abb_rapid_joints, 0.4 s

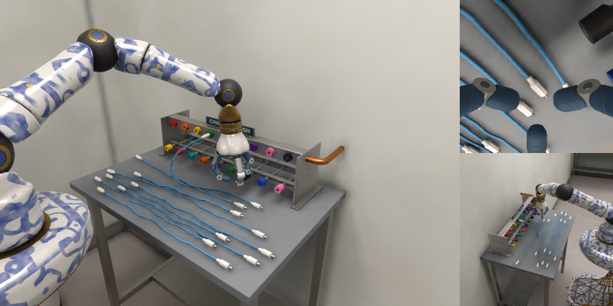R joints -21 62 -61 86 52 62 18, 572 -168 72, -1 -11 -99, 40 -91 10, 32, tips 0 -24 133, 21 12 132, -21 12 132. Torso joints 551. Base. Camera -45 -648 511, 71 58 -41, 63 -78 0
MoveAbsJ [-20.5,62.4,-60.9,85.6,52.4,62.1,18.0], vmax, fine, tool0;
g_MoveTo 32.3;
Set_thumb [0.0,-24.2,132.5];
Set_index [20.9,12.2,132.2];
Set_middle [-20.6,12.4,132.3];
Set_torso [551.2];
Set_base [0.0,0.0,0.0];

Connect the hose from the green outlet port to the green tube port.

MoveAbsJ [-9.1,66.6,-57.4,76.5,56.6,67.0,25.4], vmax, fine, tool0;
g_MoveTo 32.4;
Set_thumb [0.0,-25.0,132.2];
Set_index [21.4,12.7,132.1];
Set_middle [-20.8,12.9,132.3];
Set_base [0.1,0.0,0.0];
